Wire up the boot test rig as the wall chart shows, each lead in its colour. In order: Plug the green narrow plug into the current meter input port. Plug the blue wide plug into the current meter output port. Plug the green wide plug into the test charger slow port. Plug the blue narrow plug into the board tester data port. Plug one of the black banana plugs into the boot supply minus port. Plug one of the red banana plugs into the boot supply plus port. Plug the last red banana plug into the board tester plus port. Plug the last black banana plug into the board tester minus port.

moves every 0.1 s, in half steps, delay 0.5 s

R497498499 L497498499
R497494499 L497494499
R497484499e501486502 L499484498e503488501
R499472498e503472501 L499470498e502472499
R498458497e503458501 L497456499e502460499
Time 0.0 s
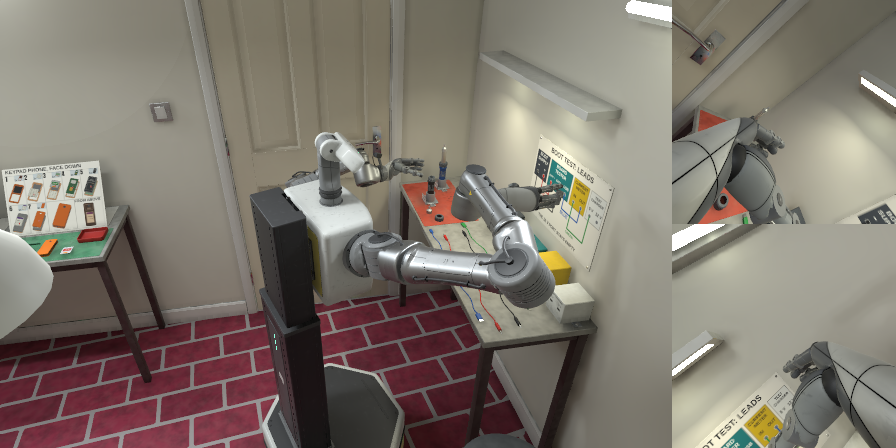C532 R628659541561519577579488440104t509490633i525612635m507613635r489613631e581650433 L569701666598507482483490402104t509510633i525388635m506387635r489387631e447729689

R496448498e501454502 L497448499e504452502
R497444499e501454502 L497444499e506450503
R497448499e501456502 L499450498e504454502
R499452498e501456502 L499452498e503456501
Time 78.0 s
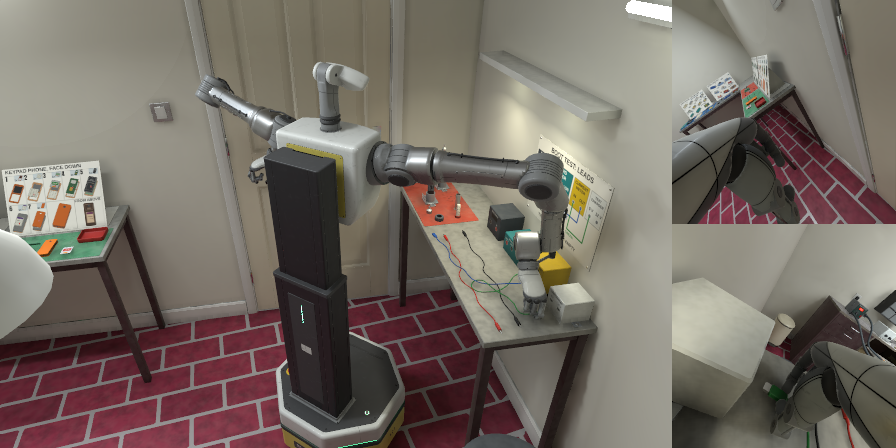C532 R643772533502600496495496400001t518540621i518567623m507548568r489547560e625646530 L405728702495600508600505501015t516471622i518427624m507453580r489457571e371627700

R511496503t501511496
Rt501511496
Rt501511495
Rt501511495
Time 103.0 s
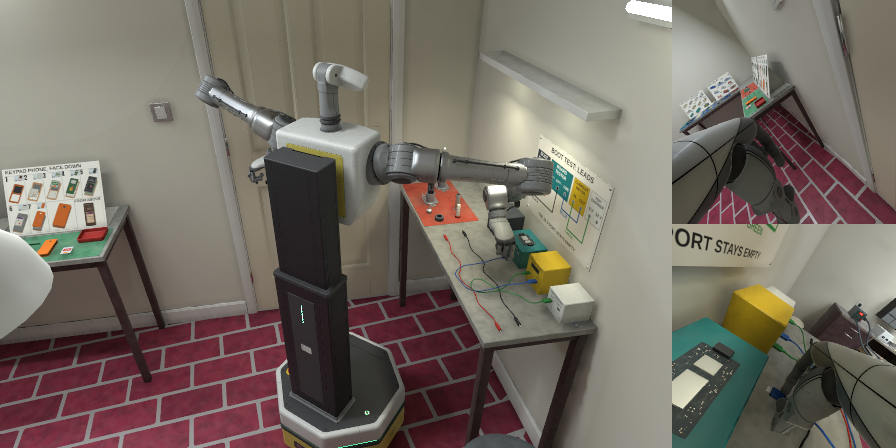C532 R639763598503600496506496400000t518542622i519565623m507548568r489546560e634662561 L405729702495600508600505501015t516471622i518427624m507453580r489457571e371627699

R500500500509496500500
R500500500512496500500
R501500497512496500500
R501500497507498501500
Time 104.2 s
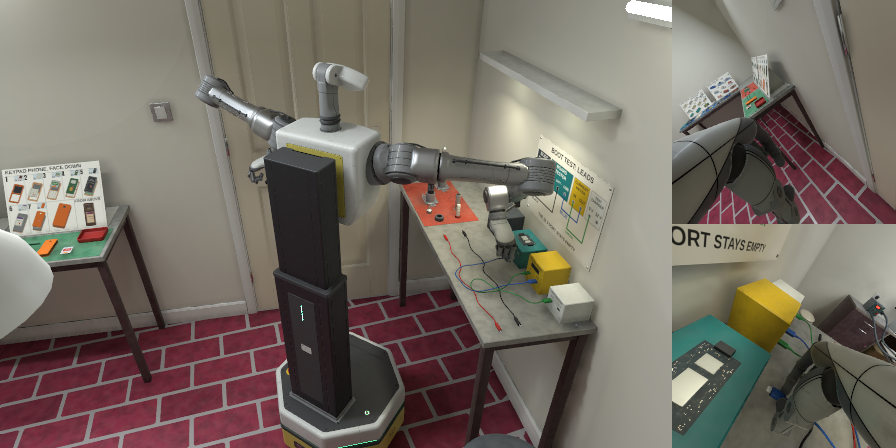C532 R639764599503600506510506401000t518542622i519565623m507548568r489546560e634660557 L405729702495600508600505501015t516471622i518427624m507453580r489457571e371627699

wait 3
R504500500
R510498501
R514498501
R514498501
R513498499
R512498500
R509498500
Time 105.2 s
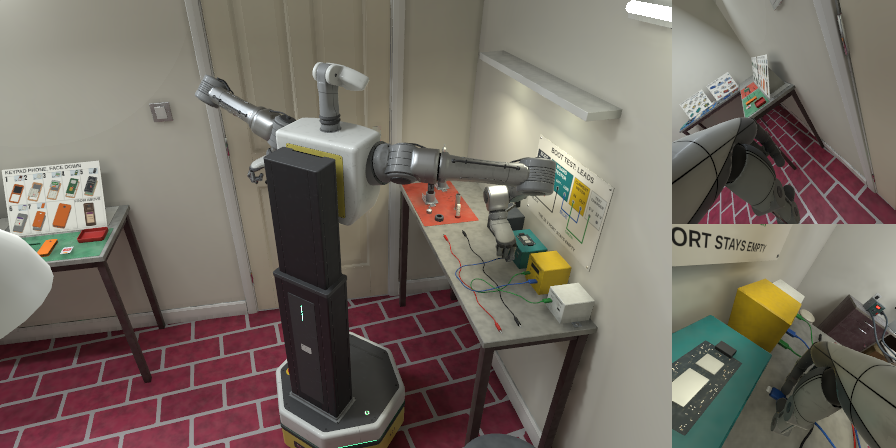C532 R639764599503600506509506401000t518542622i519565623m507548568r489546560e634660557 L405729702495600508600505501015t516471622i518427624m507453580r489457571e371627699

R507498501
R504498500
R504498500
hold
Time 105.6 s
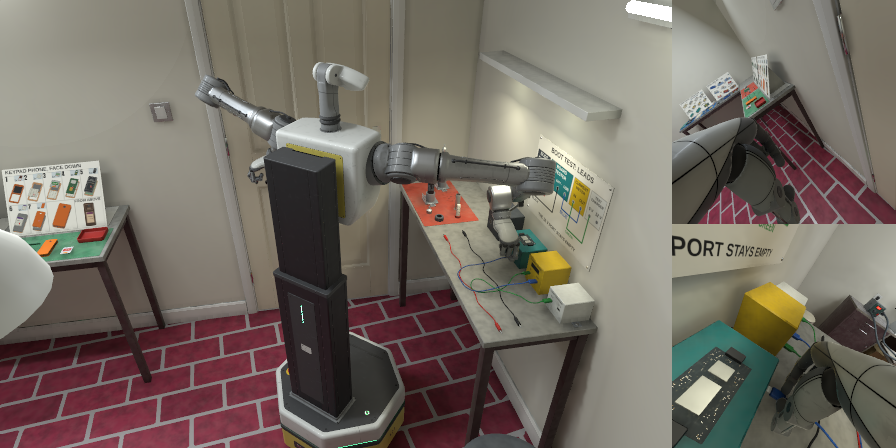C532 R642764599503600506509506401000t518542622i519565623m507548568r489546560e634660557 L405729702495600508600505501015t516471622i518427624m507453580r489457571e371627699

hold
R502500499
hold
Rt502514494i502487495
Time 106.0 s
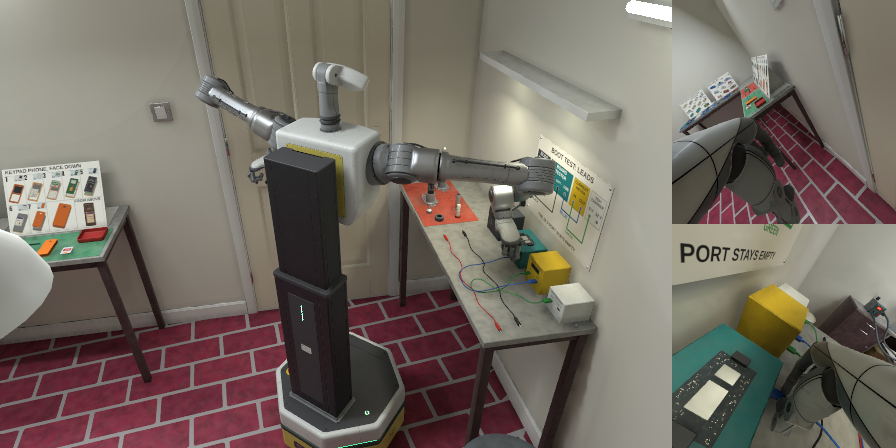C532 R644764600503600506509506401000t518542622i519565623m507548568r489546560e634660557 L405729702495600508600505501015t516471622i518427624m507453580r489457571e371627699

Rt503519491i503483491
R504498500t503519491i504482491
R506498499t503521490i504481490
R509500500t503520491
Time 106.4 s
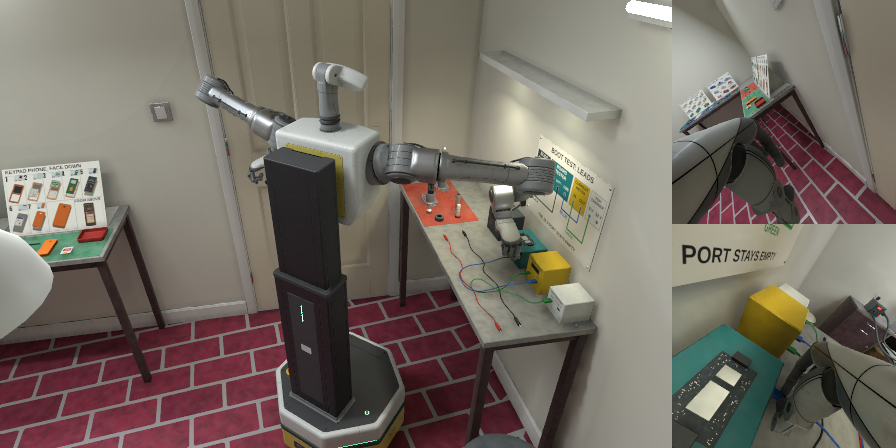C532 R644764600503600506509506401000t518542622i519565623m507548568r489546560e634660557 L405729702495600508600505501015t516471622i518427624m507453580r489457571e371627699

R511500503t503518491i496480489
R510500501t503519490i502481490
R510500501
hold
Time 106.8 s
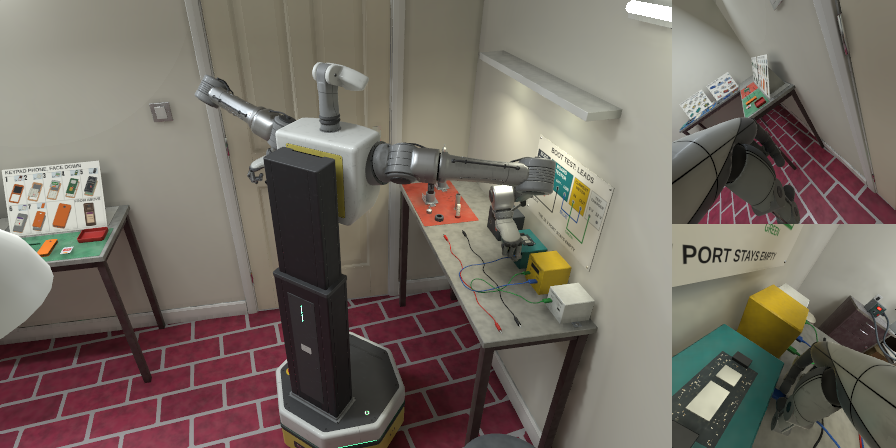C532 R644764600503600506509506401000t519544621i526565623m507548568r489546560e634660557 L405729702495600508600505501015t516471622i518427624m507453580r489457571e371627699

hold
R512504500
hold
R512502500
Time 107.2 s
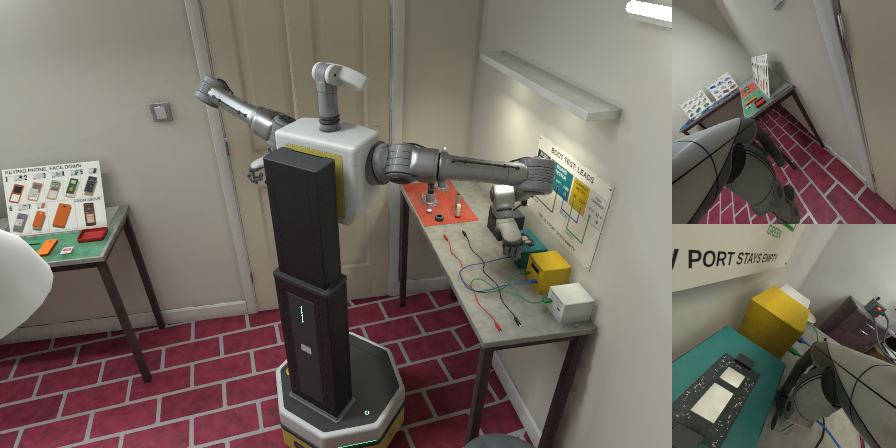C532 R645764600503600506509506401000t518543622i520564623m507548568r489546560e634660557 L405729702495600508600505501015t516471622i518427624m507453580r489457571e371627699

R513500502
hold
Rt505520489i500483491
R511502503
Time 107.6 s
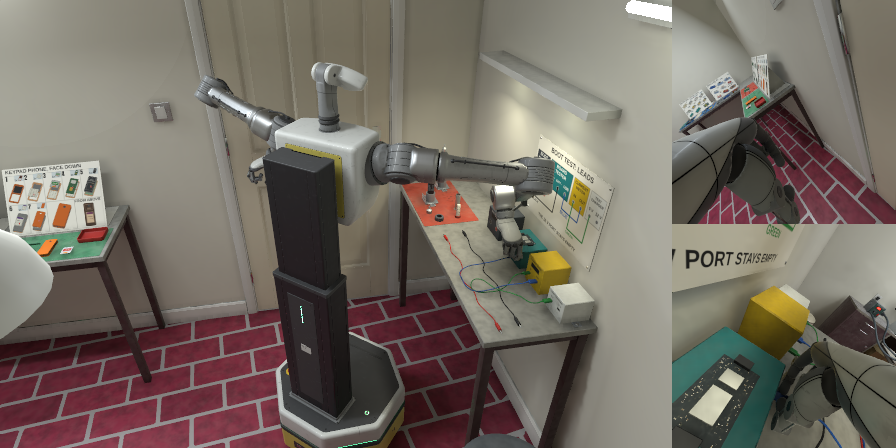C532 R645764600503600506509506401000t518543622i522563623m507548568r489546560e634660557 L405729702495600508600505501015t516471622i518427624m507453580r489457571e371627700

hold
Rt505521489i503484492
R506502499
R500502500
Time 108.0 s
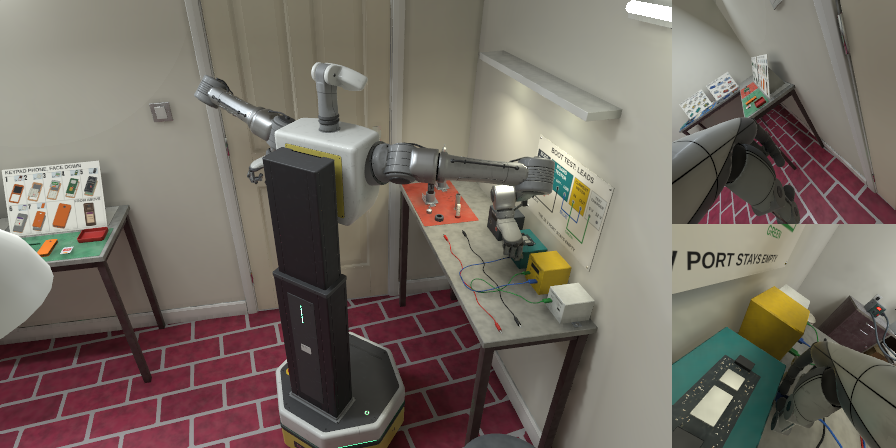C532 R645764600503600506509506401000t518543622i522563623m507548568r489546560e634660557 L405729702495600508600505501015t516471622i518427624m507453580r489457571e371627700

R490502499
R477502497t506521488i499483491
R468502493498500501500
R460508490494502501500t506521488i499483492
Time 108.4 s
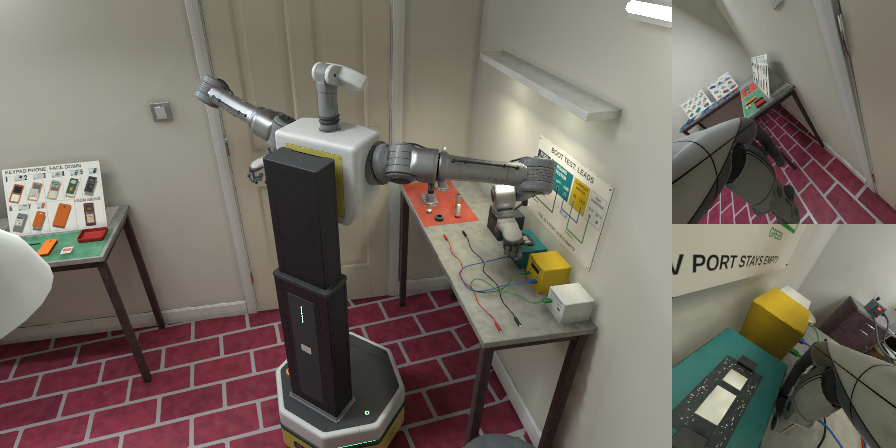C532 R646764600503600506509506401000t518543622i521563623m507548568r489546560e634660558 L405729702495600508600505501015t516471622i518427624m507453580r489457571e371627700

R453520490488504502500t506521488i501484493
R456528491488506502500t506522488i502485493
R468530493489504501500t507522487
R481528495494502501500t507522487
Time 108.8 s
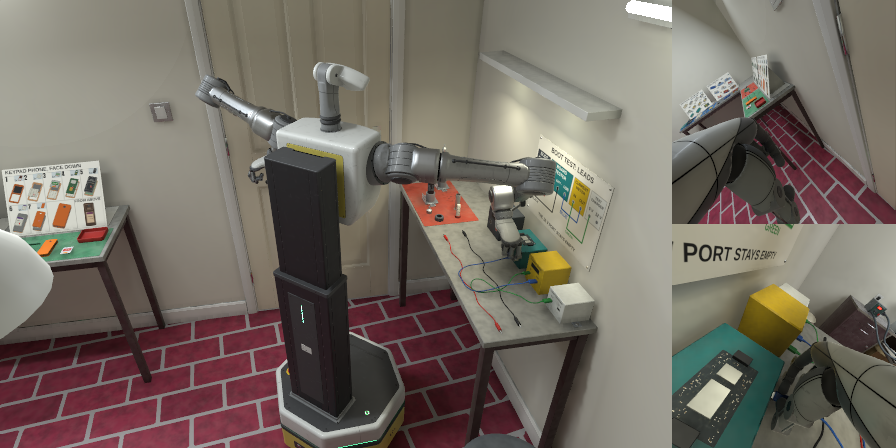C532 R643764600503600506509506401000t518543623i522563622m507548568r489546560e634660557 L406729702494600508600505501015t516471622i518427624m507453580r489457571e371627699

R492524498t506521489i502486494
R496514498t503510495i501493497
R499508498t500500501i500499500
Rt500499500i500501500
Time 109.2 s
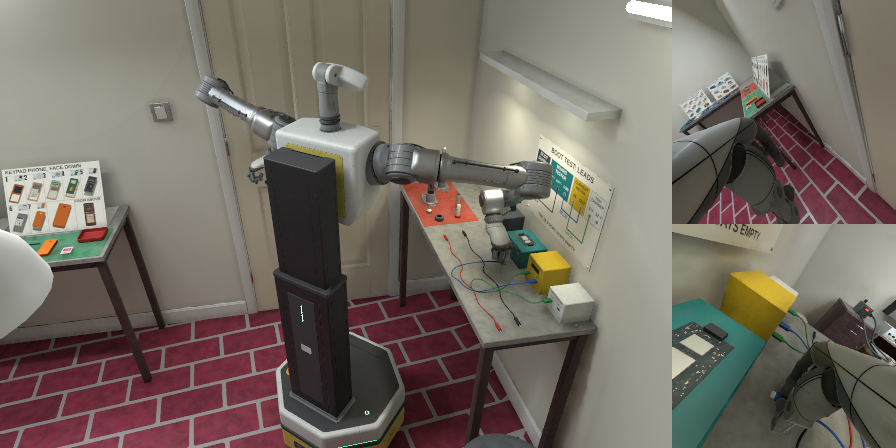C532 R634769598502600499506499400000t518542623i519563622m507548568r489546560e634665560 L405729702495600508600505501015t516471622i518427624m507453580r489457571e370627699

hold
Rt500499500i500501500
Rt500498500i500501500
R499502498t499493500i500505500m500500501r500499501
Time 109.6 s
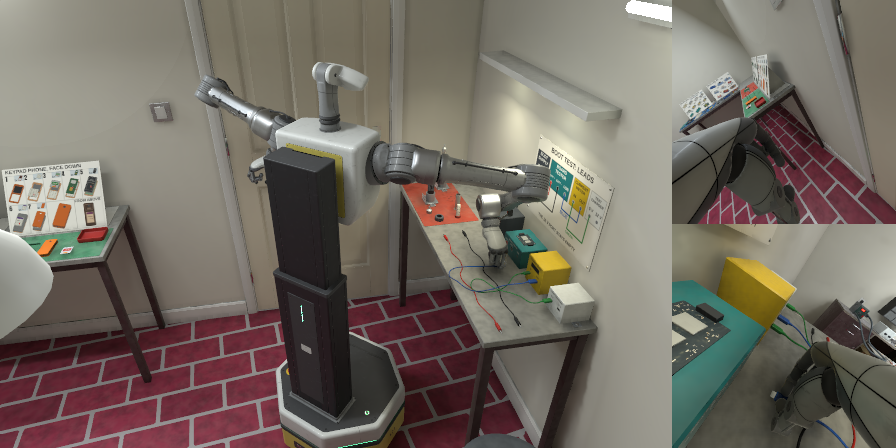C532 R633772597502600497506497400000t518542623i519563622m507548568r489546560e634668562 L405729702495600508600505501015t516471622i518427624m507453580r489457571e371627699

Rt498488500i499508501m500499506r500498505
Rt499490499i499508501m500498508r500497507
Rt499494499i499503501m500498508r500498508
R496488498t500499499i500499500m500500506r500499506
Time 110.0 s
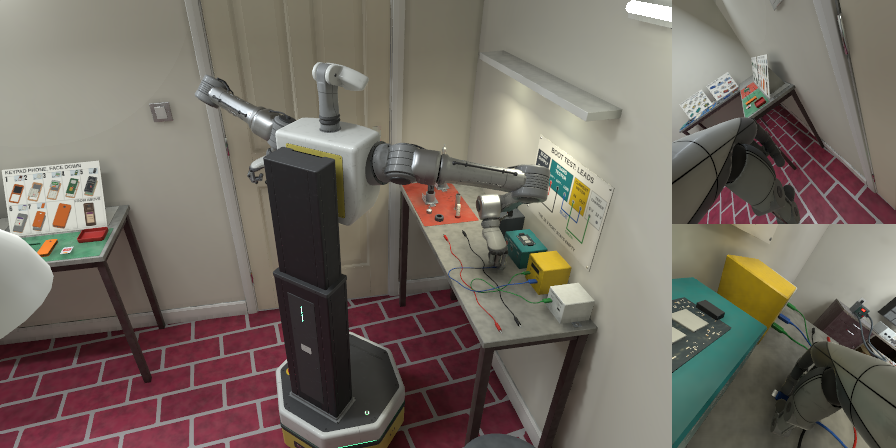C532 R633773597502600497506497400000t518541623i519565622m507548568r489546560e634669562 L405729702495600508600505501015t516471622i518427624m507453580r489457571e371627699

R494474497t500502500i500497500m499501504r500500504
R485468497i500497500
R472474495m500500502e502484503
R473484497m500500501e502490503
